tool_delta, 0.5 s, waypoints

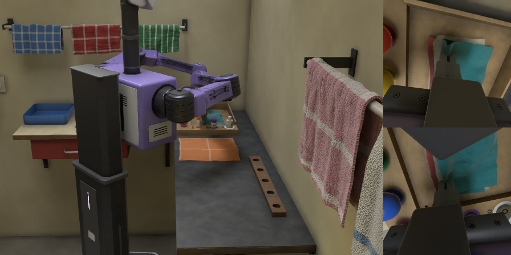R 69 684 2029, 11 96 24, 99 -12 4, 2. L 60 684 2212, 11 96 24, 99 -12 4, 2. Base. Camera 735, 0 34 94, 100 -1 0

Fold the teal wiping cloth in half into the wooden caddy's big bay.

R499493505502500500498 L499492504502500500498 B500500500
